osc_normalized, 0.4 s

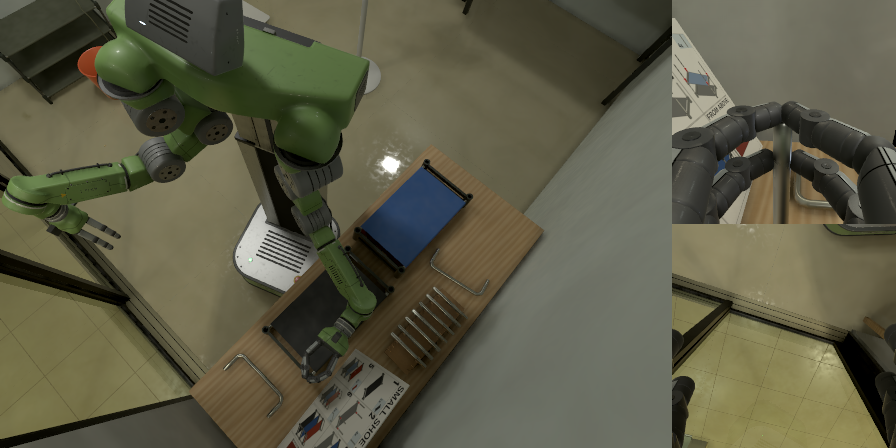R 367 -389 240, 0 0 -100, 0 100 0, 126, tips 18 -74 147, 18 74 147, -18 74 147, -18 -74 147. L 482 357 170, 97 -26 3, -26 -97 -2, 0, tips 19 4 146, 18 -8 146, -18 -13 147, -18 11 147. Base. Camera 437 383 1303, -33 -11 -94, -39 92 3

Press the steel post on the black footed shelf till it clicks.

[-0.002, 0.000, 0.001, 0.000, 0.000, 0.000, -1.00, 0.000, 0.000, 0.000, 0.000, 0.000, 0.000, 0.000, 0.000, 0.000, 0.000, 0.000, 0.000, 0.002, 0.013, 0.035, 0.000, 0.000, 0.000, 1.00, -0.002, -0.016, -0.013, 0.000, 0.021, -0.019, 0.000, 0.023, -0.019, 0.000, -0.022, -0.019, 0.000, 0.000, 0.000]
